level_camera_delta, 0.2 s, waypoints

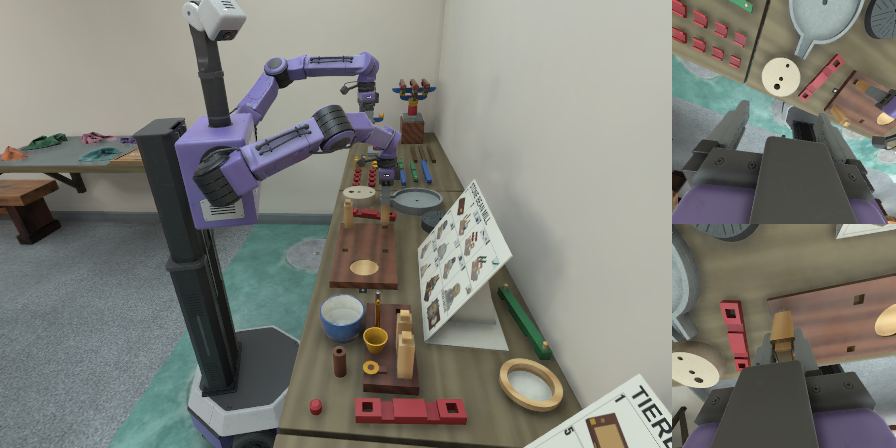R 151 518 1127, -1 100 -1, -11 -1 -99, 29. L 104 317 1403, -1 100 1, 14 1 -99, 94. Base. Camera 1434, -2 47 88, 100 4 0

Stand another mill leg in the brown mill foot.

R500512501501500499471 B500500500
